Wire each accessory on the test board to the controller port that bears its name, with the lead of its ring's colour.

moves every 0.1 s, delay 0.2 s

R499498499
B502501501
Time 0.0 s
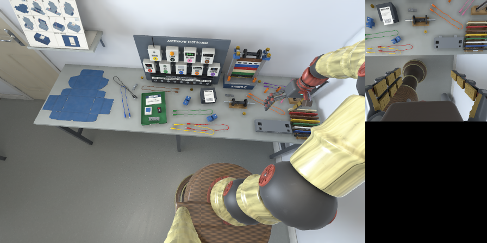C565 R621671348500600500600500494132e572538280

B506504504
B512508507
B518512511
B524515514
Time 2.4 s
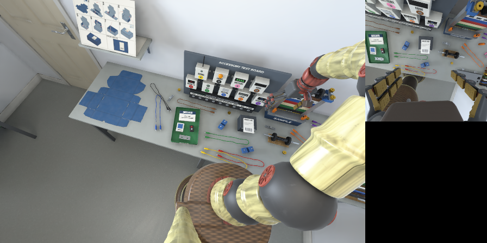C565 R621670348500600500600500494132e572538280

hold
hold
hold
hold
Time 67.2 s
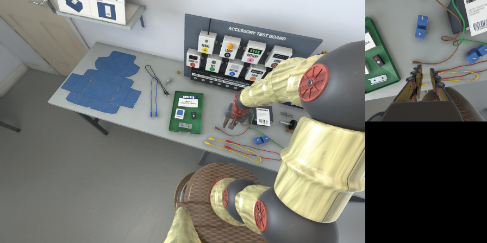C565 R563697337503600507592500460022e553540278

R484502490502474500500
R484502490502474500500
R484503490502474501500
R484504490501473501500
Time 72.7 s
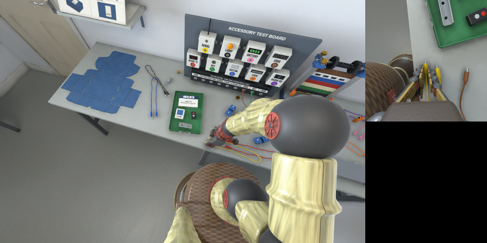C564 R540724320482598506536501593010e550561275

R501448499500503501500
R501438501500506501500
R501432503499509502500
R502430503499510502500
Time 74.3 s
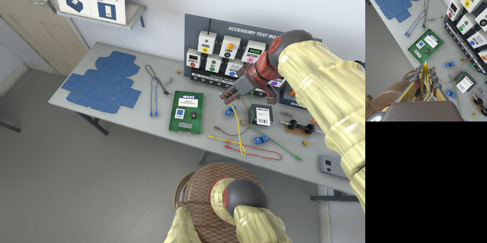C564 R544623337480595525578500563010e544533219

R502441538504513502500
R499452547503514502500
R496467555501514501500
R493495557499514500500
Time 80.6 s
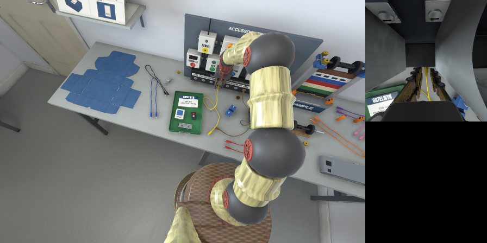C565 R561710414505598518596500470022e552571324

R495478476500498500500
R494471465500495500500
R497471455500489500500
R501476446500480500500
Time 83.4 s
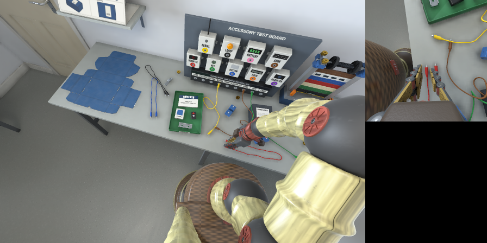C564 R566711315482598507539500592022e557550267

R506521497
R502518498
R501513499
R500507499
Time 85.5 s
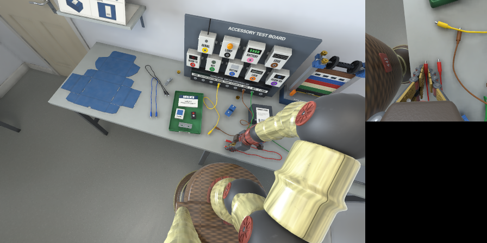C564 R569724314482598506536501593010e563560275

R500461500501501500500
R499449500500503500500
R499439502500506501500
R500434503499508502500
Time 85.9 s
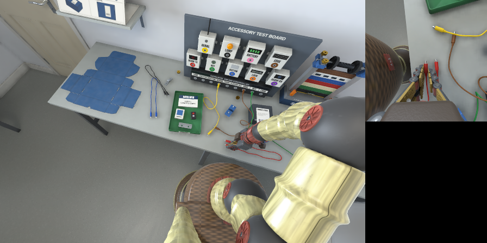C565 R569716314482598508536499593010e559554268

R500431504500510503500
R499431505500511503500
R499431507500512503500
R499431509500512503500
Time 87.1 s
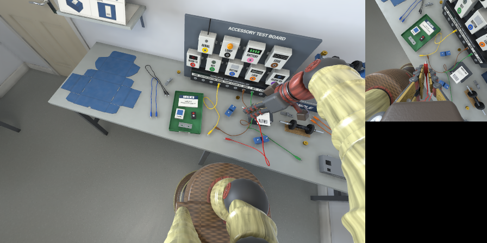C564 R569634327481596522574499567010e536534225

R499437531504513503500
R497440534504513503500
R494448541503514502500
R491461546502514501500
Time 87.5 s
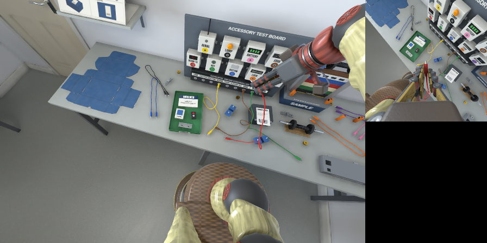C564 R568612337481594529584500555010e537531224

R490494548501514500500
R489528545499514500500e515501534
R491551537498514500500e512504536
R494558530497513499500e509504535
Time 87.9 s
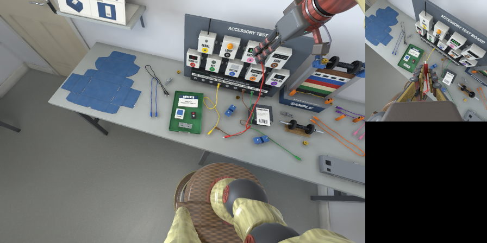C564 R565593355486593535593500538010e544528234

R497561524497513499500e507504536
R498564521497512499500
R499565520497512500500
R499565519497512500500
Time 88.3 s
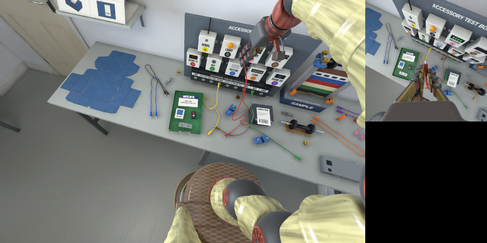C565 R562616371495595532599500517010e548529248

R501565518497513500500
R502565518497513500500
R504565517497512500500
R507565516497512500500
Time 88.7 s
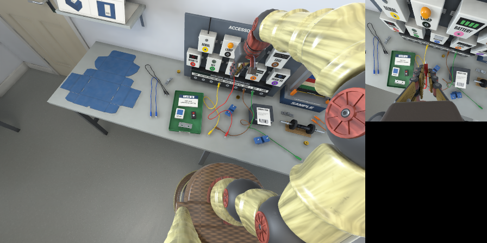C565 R561643380500596527600500500010e550533266

R511564516497512500500
R513563515498511500500
R514558515498509500500
R514552516499508500500
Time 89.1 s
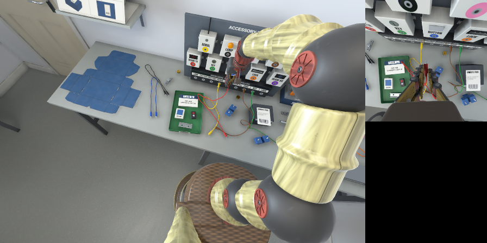C565 R563670387504598522598500482010e552541287

R513546518499506500500
R511541520500504500500
R510536521
R509531520
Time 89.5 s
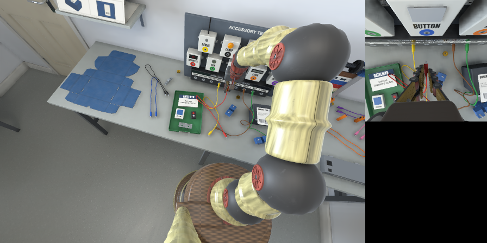C565 R569693394506598518596500471010e555553305

R507526517
R505519514
R503510507
R502502502
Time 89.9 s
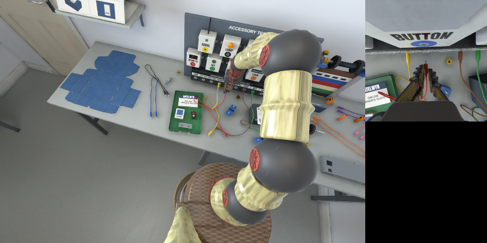C565 R572705402506598518595500470010e557564316

hold
hold
R502498503
R503498507
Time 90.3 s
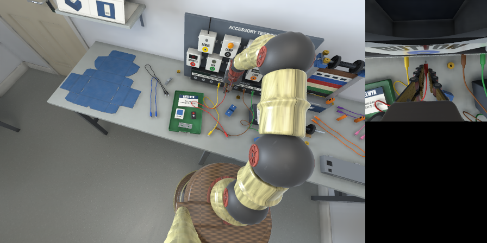C565 R573709405506598518595500470010e558566319

R503498508
R502498506
R502497504
R502497503
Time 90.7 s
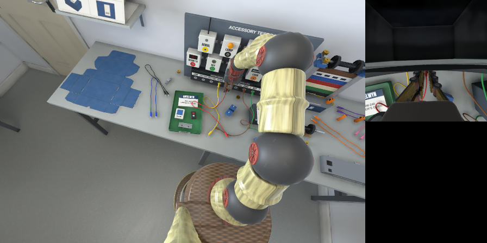C565 R573709407506598518595500470010e558567320

R502497503
hold
hold
R501497502501500500500
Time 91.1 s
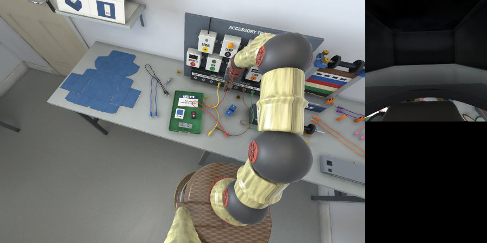C565 R574709409506598517595500470010e559568321

R501497501
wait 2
R502497503
R503497505
R503496506502500499500
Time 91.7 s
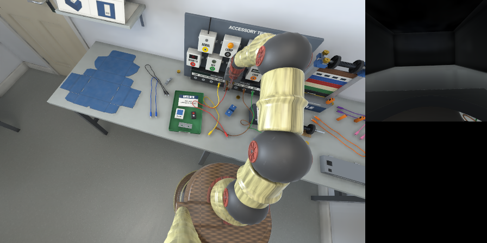C565 R574709409505598517595500470010e559568321

R503496507
R503496507
R503496507
R503496505
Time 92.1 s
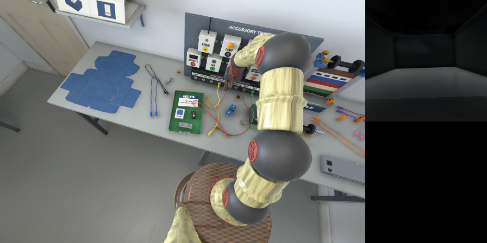C565 R574709410506598517595500470010e559569322

R503496504502500500500
R502497502
R501498499501500500500
R501498498
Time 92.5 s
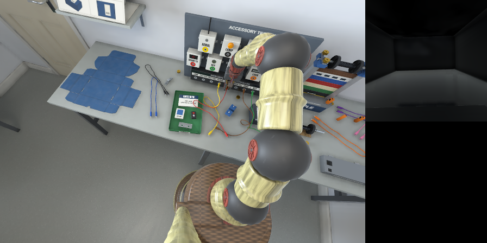C565 R575709411505598518595500470010e559569323

hold
hold
R501498498500500500512
hold
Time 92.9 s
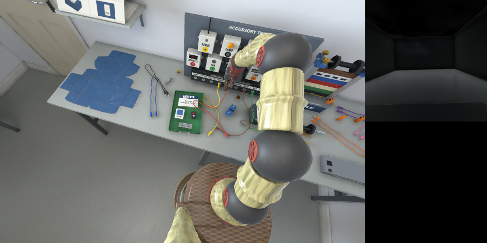C565 R574709410505598518595500470010e559569321

hold
hold
R500498499
hold
R499495496
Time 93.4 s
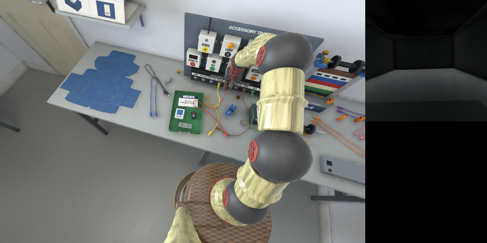C565 R574709410505598518595500470021e559568321

R497488489
R491479482
R484472477
R471472482500499500500
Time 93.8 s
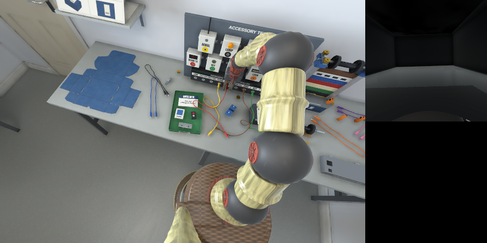C565 R574707408506598518595500470022e558567319

R455476495499497500500
R442483506499497500500
R437489511499497500500
R437493510500496500500
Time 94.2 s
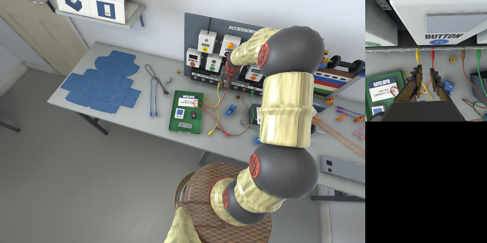C565 R562697403505598519596500472022e552558312

R438494510500496501500
R438495508500497501500
R438497509500497501500
R438499509500496501500
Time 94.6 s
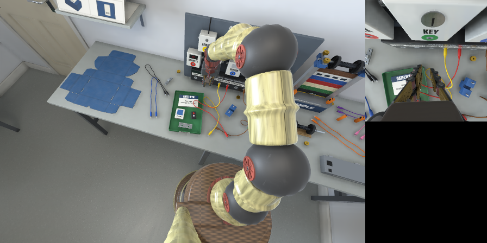C565 R536694407505598518597499477022e541559313

R438499510501496501500
R438500509501496501500
R438502509500496501500
R439504510500497501500
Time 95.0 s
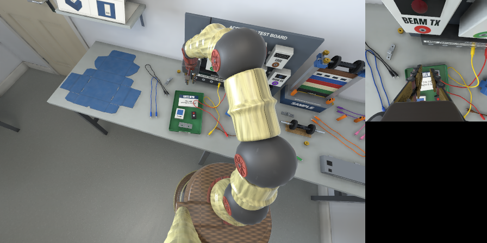C565 R510693412504598518598499481022e529563316

R440508510500497501500
R445511508501497501500
R452512506501497501500
R462510505501497501500
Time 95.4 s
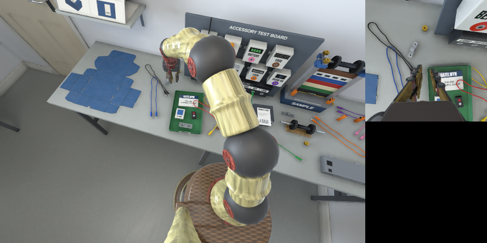C565 R484696416504598518599499486022e516571321

R473508504
R485505502
R494500500
hold
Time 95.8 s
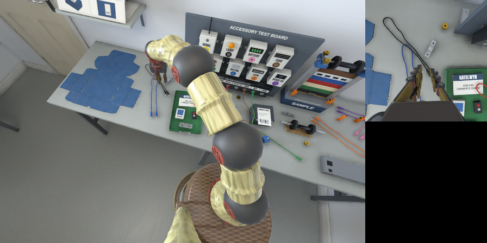C565 R468701419503598519599499490022e507579324

R501497499
hold
R501499499500497501500
R501499497500494501500
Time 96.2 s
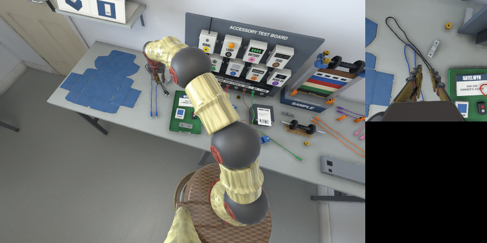C565 R466702419502598519599500490022e506580325

R501499495500489500500
R499499493500485500500
R498499492500481500500
R499500491500478500500
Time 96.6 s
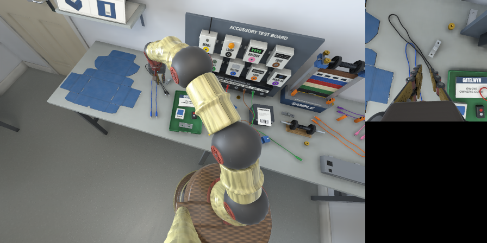C565 R466702418500598519600500498022e507579324

R498500491500476501500
R499501491500475501500
R498500490500475500500
R498499490501475500500
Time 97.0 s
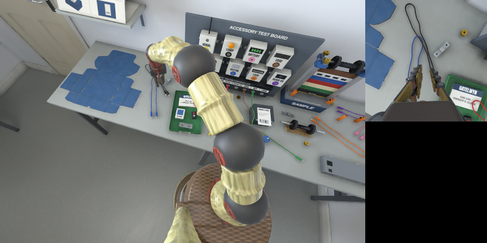C565 R464703415495598518596500528022e508577323

R498500490500474500500
R499501490500474500500
R498501491500475501500
R498500490500475501500
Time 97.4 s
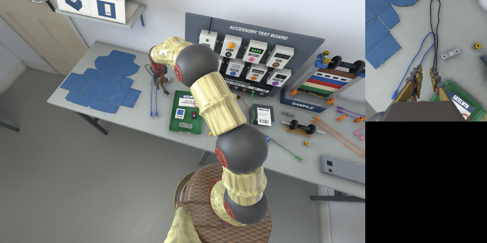C565 R463704412489598515579500561022e510576322

R499500490500475500500
R499500490500475500500
R499500491500477500500
R499499492500480500500
